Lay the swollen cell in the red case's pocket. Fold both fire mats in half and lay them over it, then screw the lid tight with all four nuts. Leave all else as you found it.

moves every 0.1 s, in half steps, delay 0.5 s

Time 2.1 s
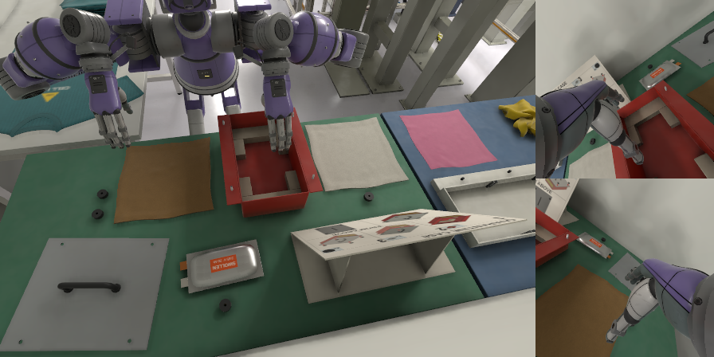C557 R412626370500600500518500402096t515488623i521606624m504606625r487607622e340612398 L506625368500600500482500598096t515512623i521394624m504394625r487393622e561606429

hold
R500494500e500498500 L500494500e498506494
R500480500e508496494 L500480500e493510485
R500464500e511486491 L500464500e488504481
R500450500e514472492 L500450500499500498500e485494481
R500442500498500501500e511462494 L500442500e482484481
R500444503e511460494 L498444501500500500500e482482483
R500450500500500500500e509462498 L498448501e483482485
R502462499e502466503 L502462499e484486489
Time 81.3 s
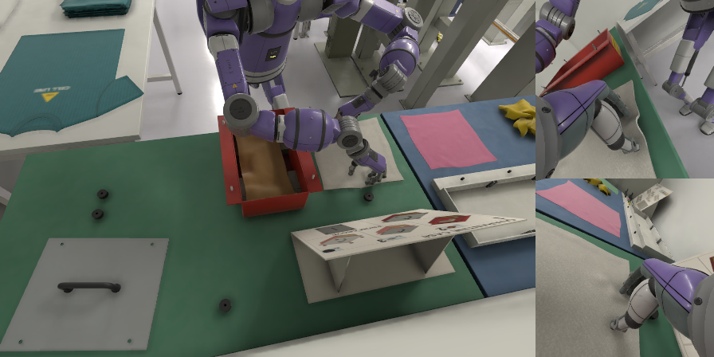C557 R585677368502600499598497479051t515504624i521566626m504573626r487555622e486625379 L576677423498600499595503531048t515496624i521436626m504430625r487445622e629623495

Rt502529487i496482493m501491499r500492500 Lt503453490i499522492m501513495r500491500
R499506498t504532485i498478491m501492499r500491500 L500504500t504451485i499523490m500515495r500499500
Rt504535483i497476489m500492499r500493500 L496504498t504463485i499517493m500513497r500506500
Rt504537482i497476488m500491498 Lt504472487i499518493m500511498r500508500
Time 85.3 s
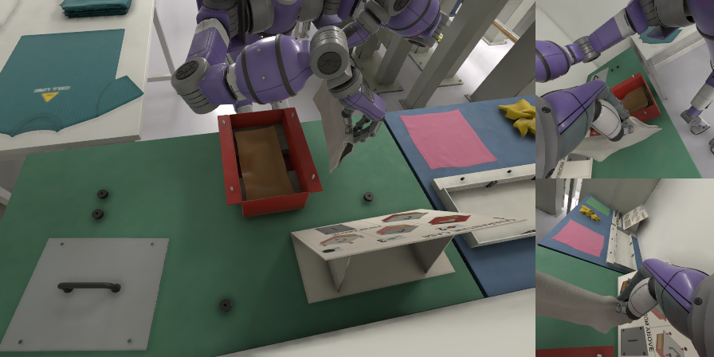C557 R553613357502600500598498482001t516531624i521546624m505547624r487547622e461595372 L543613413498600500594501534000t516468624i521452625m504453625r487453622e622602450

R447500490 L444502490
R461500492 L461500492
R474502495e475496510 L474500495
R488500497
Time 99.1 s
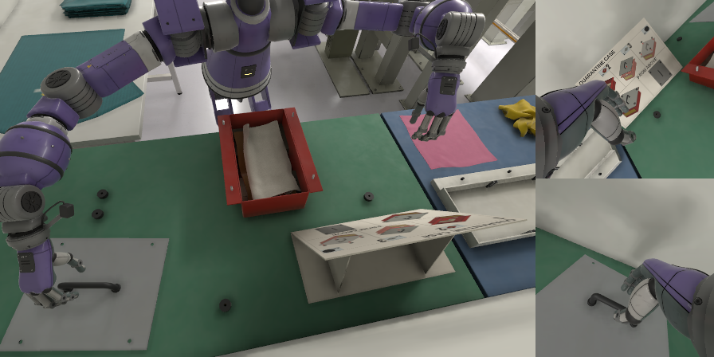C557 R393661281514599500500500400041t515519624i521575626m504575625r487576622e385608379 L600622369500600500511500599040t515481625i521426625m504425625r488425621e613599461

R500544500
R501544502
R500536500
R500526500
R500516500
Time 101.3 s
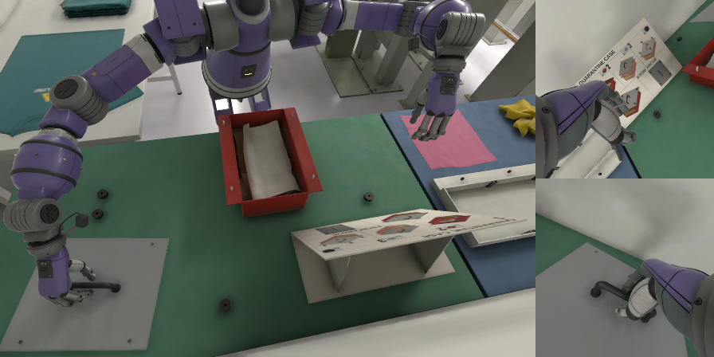C557 R393673280514599500500500400016t515529624i521559626m504561626r487560622e387613378 L600622369500600500511500599040t515481625i521426625m504425625r488425621e613599461

Rt500505500 L500500503
Rt500505500
Rt500508497i499494498m500498499r500496500
Rt502523489i498484493m500494496
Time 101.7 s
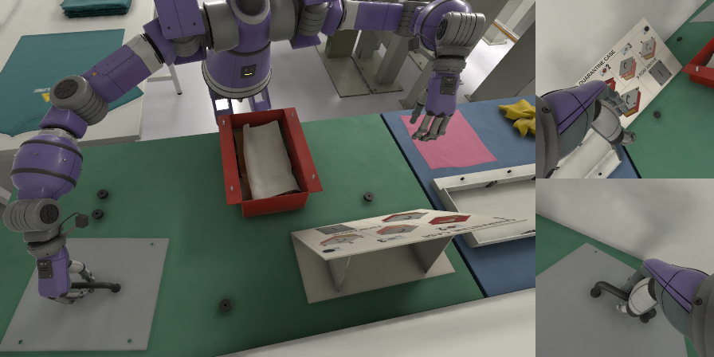C557 R393673280514599500500500400004t515535625i521554626m504554625r487553622e387613378 L600622369500600500511500599040t515481625i521426625m504425625r488425621e613599461

Rt505536479i498476488m501490494
Rt506538477i499474486m501490494r502493497
R499496498t506536477
R499492498t505536478
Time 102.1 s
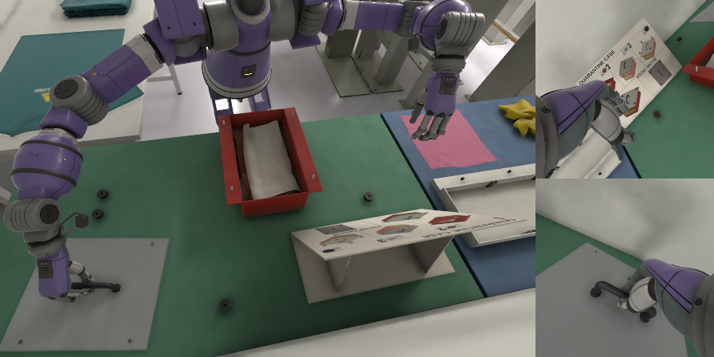C557 R393673280514599500500500400000t515540625i521554626m504550626r487551621e387613378 L600622369500600500511500599040t515481625i521426625m504425625r488425621e613599461

R499482498
R499470498
R500452500
R501438502499500498500e488472507
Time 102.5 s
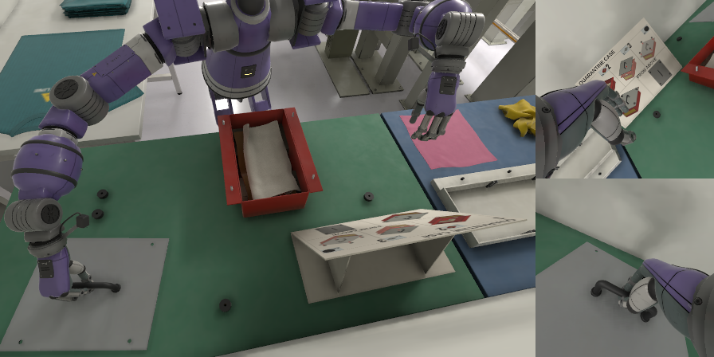C557 R393674281514599500500500400000t516543623i520552625m506547623r488547621e387613378 L600622369500600500511500599040t515481625i521426625m504425625r488425621e613599461

R500420500e488466507
R498410501
R501404502
R504406505
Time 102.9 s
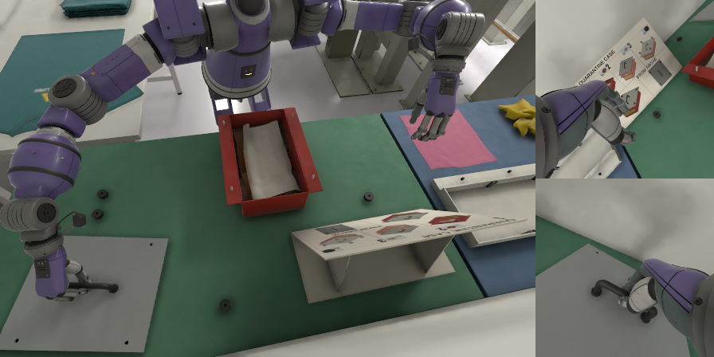C557 R392671280514599500500500400000t516543623i521552625m505546623r488546621e386612378 L600622369500600500511500599040t515481625i521426625m504425625r488425621e613599461

R510410510498496501500
R519420518500490500500
R530430530500486500500i498474486
R545436538500480500500t504535478
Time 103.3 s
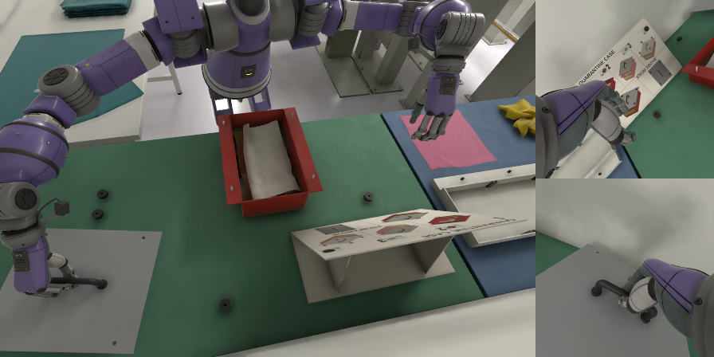C557 R392653280515599500500500400000t516543623i521552625m505546623r488546621e384605379 L600622369500600500511500599040t515481625i521426625m504425625r488425621e613599461

R556450550500474500500
R565460558500470500500m500492495
R572470563500468500500
R573478562502466499500t504535479
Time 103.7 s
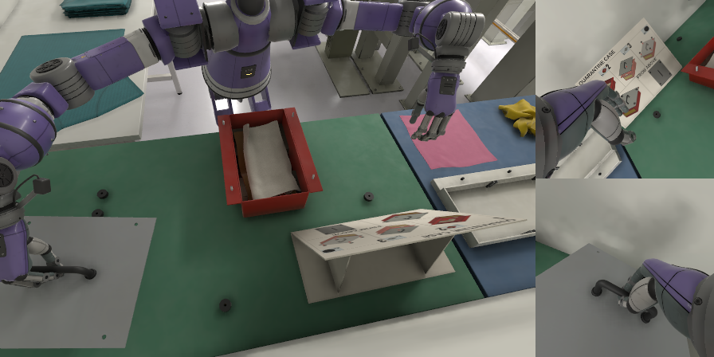C557 R395638283514599500504499400000t516543623i521552625m505546623r488546621e382602380 L600622369500600500511500599040t515481625i521426625m504425625r488425621e613599461

R575484564502464499500m502494497
R577490567502464499500
R577492567500466500500
R577494567500466500500m502494496
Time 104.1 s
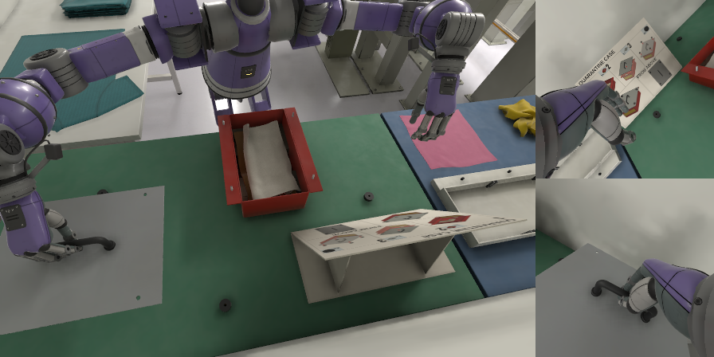C557 R407629294514599502523499403000t516544623i521552625m504545622r488546621e378599386 L600622369500600500511500599040t515481625i521426625m504425625r488425621e613599461

R578496568500464500500
R577496567502464499500
R576496565502464499500
R577496564502464499500
